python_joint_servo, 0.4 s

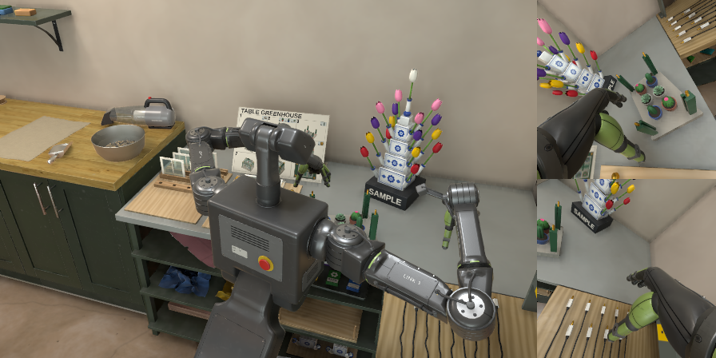R joints 90 105 -62 127 -88 79 -156, 333 -419 254, 0 0 -100, 100 0 0, 96, tips 15 -12 123, 21 106 124, 4 106 125, -13 107 122, -28 104 102. L joints 95 49 -85 114 89 -59 12, 448 89 190, 1 -2 -100, -56 83 -2, 96, tips 15 12 123, 22 -105 124, 5 -100 126, -10 -40 66, -21 -39 60. Torso joints 367. Base. Camera -782 -531 1065, 71 47 -53, 54 -84 -1
right.servo_j([1.579, 1.826, -1.089, 2.208, -1.531, 1.370, -2.726])
right.gripper.move(0.096)
right.move_thumb(0.015, -0.012, 0.123)
right.move_index(0.021, 0.106, 0.124)
right.move_middle(0.004, 0.106, 0.125)
right.move_ring(-0.013, 0.107, 0.122)
right.move_little(-0.028, 0.104, 0.102)
left.servo_j([1.657, 0.855, -1.478, 1.997, 1.558, -1.035, 0.206])
left.gripper.move(0.096)
left.move_thumb(0.015, 0.012, 0.123)
left.move_index(0.022, -0.105, 0.124)
left.move_middle(0.005, -0.100, 0.126)
left.move_ring(-0.010, -0.040, 0.066)
left.move_little(-0.021, -0.039, 0.060)
torso.move(0.367)
base.move(0.000, 0.000, 0.000)

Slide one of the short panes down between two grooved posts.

left.servo_j([1.653, 0.887, -1.476, 2.003, 1.555, -1.037, 0.205])
left.gripper.move(0.079)
left.move_thumb(0.015, 0.001, 0.125)
left.move_index(0.023, -0.092, 0.126)
left.move_middle(0.006, -0.093, 0.125)
